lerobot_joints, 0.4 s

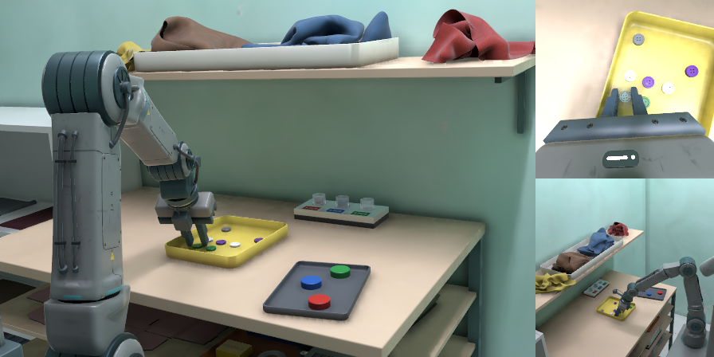R joints -15 7 7 118 -4 26 5, 530 179 20, 47 16 -87, 33 -94 0, 22. Torso joints 279. Base. Camera -459 -610 451, 83 51 -24, 51 -86 -6
{"j1.pos": -15.1, "j2.pos": 6.8, "j3.pos": 6.6, "j4.pos": 117.8, "j5.pos": -4.3, "j6.pos": 25.8, "j7.pos": 5.4, "grip.pos": 20, "t1.pos": 278.8, "forward.pos": 0.0, "left.pos": 0.0, "turn_left.pos": 0.0}

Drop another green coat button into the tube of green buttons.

{"j1.pos": -12.9, "j2.pos": 6.8, "j3.pos": 5.9, "j4.pos": 112.3, "j5.pos": -2.3, "j6.pos": 31.3, "j7.pos": 2.4, "grip.pos": 18, "t1.pos": 278.8, "forward.pos": -0.2, "left.pos": 0.0, "turn_left.pos": 0.0}
